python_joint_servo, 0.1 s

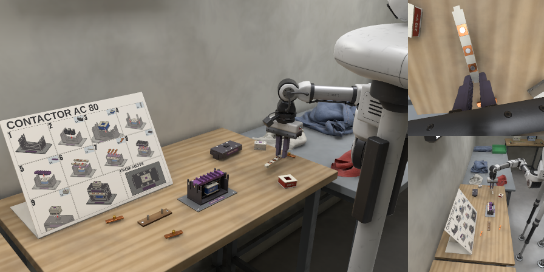R joints 68 95 -86 122 -84 90 -60, 648 -52 903, 1 0 -100, 92 40 1, 13. Torso joints 604. Base. Camera -334 789 1465, 82 -44 -37, -47 -88 2
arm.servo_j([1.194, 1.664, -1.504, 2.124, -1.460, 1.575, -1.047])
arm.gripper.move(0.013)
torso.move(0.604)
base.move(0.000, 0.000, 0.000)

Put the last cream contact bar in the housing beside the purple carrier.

arm.servo_j([1.143, 1.739, -1.405, 2.142, -1.356, 1.624, -0.951])
arm.gripper.move(0.008)
